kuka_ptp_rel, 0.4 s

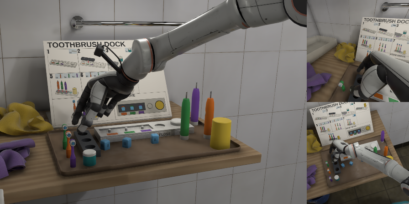R joints -15 12 104 8 20 24, 709 246 861, 13 51 -85, 97 -25 0, 36, tips 21 27 177, 21 106 178, 9 62 106, -14 57 94, -30 55 85. Torso joints 288. Camera -197 671 1190, 77 -58 -26, -60 -80 3

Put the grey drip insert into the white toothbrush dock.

PTP_REL {A1 -5.61, A2 -0.68, A3 -3.13, A4 -30.96, A5 13.07, A6 18.91}
GRIP(53.1)
SET_thumb({thumb_x 0.0, thumb_y -7.0, thumb_z 0.0})
SET_index({index_x 0.0, index_y 6.1, index_z 0.0})
